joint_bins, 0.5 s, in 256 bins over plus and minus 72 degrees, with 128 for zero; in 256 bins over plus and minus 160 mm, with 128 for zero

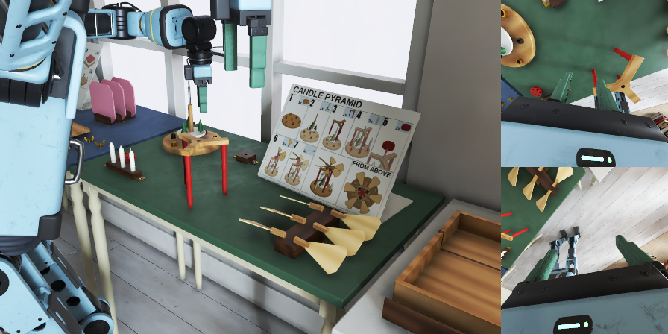R joints -1 126 36 118 -53 87 -137, 352 -320 456, 0 0 -100, 0 -100 0, 110. L joints 96 53 -84 114 84 -92 52, 429 250 234, 0 1 -100, -15 -99 -1, 46. Torso joints 487. Base. Camera 117 -992 613, 32 86 -41, 94 -34 0

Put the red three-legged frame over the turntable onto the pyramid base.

128 128 128 128 128 128 128 255 126 102 123 126 123 130 151 106 128 128 128 128
